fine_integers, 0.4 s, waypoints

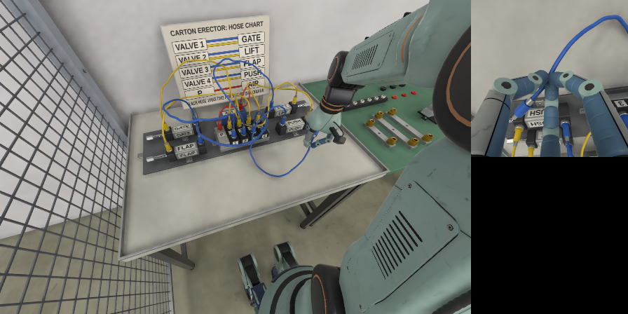R 352 -175 111, 1 0 -100, 64 77 1, 1, tips 0 -10 147, 6 5 146, -5 6 146. Base. Head -17 53. Camera 52 188 553, 58 -18 -80, -29 -96 0
35185,-17478,11071,10609,29432,24,70,0,-982,14718,569,461,14629,-484,626,14643,0,0,0,-2973,9231

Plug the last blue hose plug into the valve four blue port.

30792,-21067,12276,16634,26619,25,0,0,254,14059,-680,-431,13785,754,-390,13779,16,8,1,-2971,9224
